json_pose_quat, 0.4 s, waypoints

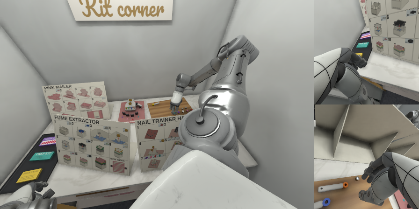R 326 -592 109, 0 0 -100, -17 99 0, 27, tips 15 29 134, 26 73 136, 7 73 135, -11 43 71. L 469 134 133, 0 0 -100, -100 0 0, 104, tips 9 10 133, 25 -112 135, 6 -113 135, -11 -113 131. Base. Head -53 41. Camera 104 -70 660, 45 -60 -66, -80 -61 0
{"right": {"position": [0.326, -0.592, 0.109], "rotation": [0.002, -0.084, 0.996, 0.000], "gripper": 0.027, "thumb": [0.015, 0.029, 0.134], "index": [0.026, 0.073, 0.136], "middle": [0.007, 0.073, 0.135], "ring": [-0.011, 0.043, 0.071]}, "left": {"position": [0.469, 0.134, 0.133], "rotation": [0.000, -0.707, 0.707, 0.001], "gripper": 0.104, "thumb": [0.009, 0.010, 0.133], "index": [0.025, -0.112, 0.135], "middle": [0.006, -0.113, 0.135], "ring": [-0.011, -0.113, 0.131]}, "base": [0.000, 0.000, 0.000], "head": [-0.919, 0.720]}

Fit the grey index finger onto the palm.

{"right": {"position": [0.285, -0.600, 0.090], "rotation": [0.002, -0.306, 0.952, 0.000], "index": [0.026, 0.072, 0.135], "middle": [0.007, 0.072, 0.135]}, "head": [-0.917, 0.721]}
